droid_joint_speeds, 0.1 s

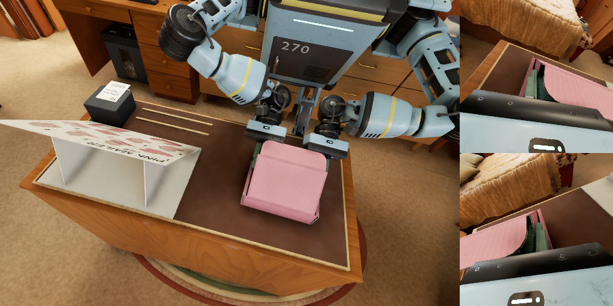R joints 121 20 -124 121 15 -91 130, 536 -88 104, 89 -4 -45, -9 -99 -10, 2. L joints 106 28 -106 122 6 -93 113, 539 87 109, 90 2 -44, 8 -99 12, 2. Torso joints 384. Base. Camera 894 -115 625, -58 -9 -81, -25 97 7

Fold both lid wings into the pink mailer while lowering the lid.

[-0.07, -0.04, -0.04, -0.02, -0.15, -0.16, 0.05, 1.00, -0.05, -0.02, -0.09, -0.03, -0.21, -0.06, 0.03, 1.00, 0.000, 0.000, 0.000, 0.00]
